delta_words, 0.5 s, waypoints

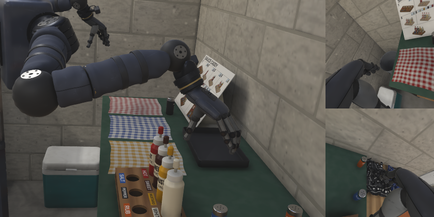R 145 349 798, 0 100 0, 94 0 -34, 96, tips 15 -11 123, 21 103 125, 4 105 125, -13 106 122, -28 102 103. L -281 303 1723, 0 100 0, -64 0 -77, 96, tips 15 12 123, 21 -106 124, 4 -106 125, -13 -107 122, -28 -104 102. Base. Camera 605, 3 33 94, 100 -9 0

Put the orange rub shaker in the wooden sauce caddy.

R right 45 down 14 away 2 close 34t500520501i500482501m500482500r500482500l500486506 L right 0 B500500500
